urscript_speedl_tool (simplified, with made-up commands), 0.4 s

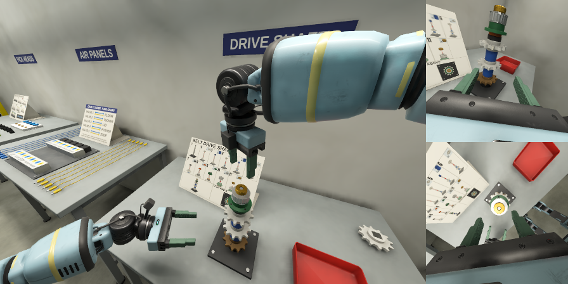R 78 232 318, 12 99 8, 48 1 -88, 62. L -66 451 284, 99 10 6, 6 0 -100, 76. Base. Head 16 27. Camera 1354, 0 45 89, 100 0 0

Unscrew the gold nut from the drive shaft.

right: speedl(in_tool([0.008, 0.009, 0.090, -0.12, -0.26, 1.63]), a=5)
right: rq_move(111)
left: speedl(in_tool([-0.131, -0.060, 0.156, -0.21, -0.13, 0.03]), a=5)
left: rq_move(79)
set_base([0.000, 0.000, 0.000])
set_head([0.00, 0.00])
